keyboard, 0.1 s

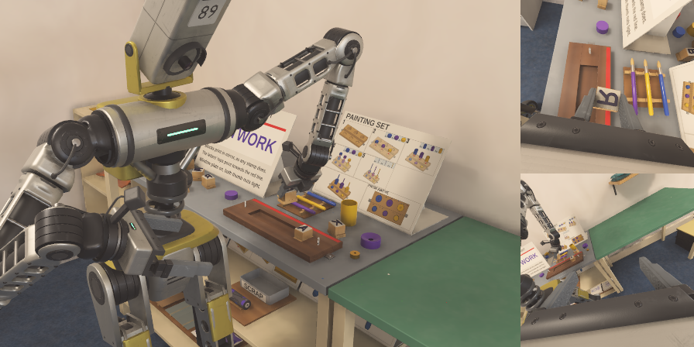R -117 438 785, 77 38 52, 49 18 -85, 110. L 81 666 1522, -33 77 55, 86 0 51, 39. Base. Camera 1579, 0 37 93, 100 0 0

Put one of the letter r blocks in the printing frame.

L> d3 f2 s21 q2 x10
